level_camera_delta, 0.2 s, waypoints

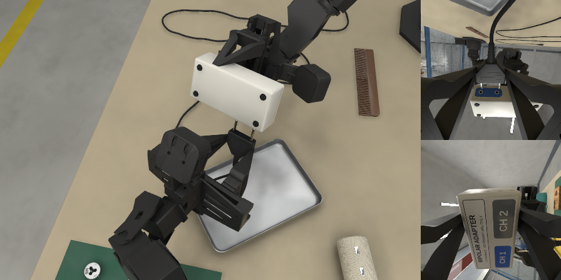R 5 407 329, -57 -42 -71, -18 90 -39, 60. L 31 466 264, 60 22 77, -79 7 60, 40. Camera 611, -1 86 51, 100 2 0

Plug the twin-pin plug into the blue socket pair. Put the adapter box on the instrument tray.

R499501500500500499496 L502498501500500500496
